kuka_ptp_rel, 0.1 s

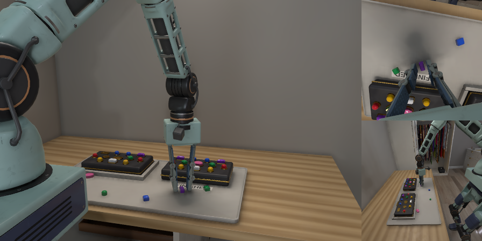R joints 25 46 6 103 -8 32 -37, 492 -170 35, 0 0 -100, -39 92 0, 27. Torso joints 415. Base. Camera -350 -375 417, 95 23 -23, 24 -97 0

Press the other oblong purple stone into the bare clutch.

PTP_REL {A1 0.04, A2 0.19, A3 -0.01, A4 -0.13, A5 -0.02, A6 -0.04, A7 -0.04}
